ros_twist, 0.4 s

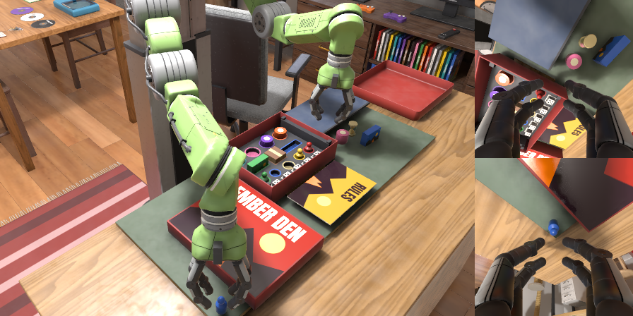R 650 -461 887, 21 -22 -95, 71 70 0, 26, tips 18 -21 147, 18 21 147, -18 21 147, -18 -21 147. L 466 121 925, 2 -5 -100, 88 47 -1, 33, tips 18 24 146, 18 -24 146, -18 -25 146, -18 24 146. Base. Camera 969 -731 1546, -55 54 -63, 70 71 0

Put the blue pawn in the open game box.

right_twist: {linear: {x: 0.000, y: 0.000, z: 0.000}, angular: {x: 0.00, y: 0.00, z: 0.00}}
right_gripper: {position: 0.026}
right_thumb: {thumb_x: 0.000, thumb_y: 0.000, thumb_z: 0.000}
right_index: {index_x: 0.000, index_y: 0.000, index_z: 0.000}
right_middle: {middle_x: 0.000, middle_y: 0.000, middle_z: 0.000}
right_ring: {ring_x: 0.000, ring_y: 0.000, ring_z: 0.000}
left_twist: {linear: {x: 0.053, y: 0.219, z: 0.003}, angular: {x: 0.06, y: 0.03, z: 0.48}}
left_gripper: {position: 0.033}
left_thumb: {thumb_x: 0.000, thumb_y: 0.000, thumb_z: 0.000}
left_index: {index_x: 0.000, index_y: 0.000, index_z: 0.000}
left_middle: {middle_x: 0.000, middle_y: 0.000, middle_z: 0.000}
left_ring: {ring_x: 0.000, ring_y: 0.000, ring_z: 0.000}
cmd_vel: {linear: {x: 0.000, y: 0.000}, angular: {z: 0.000}}
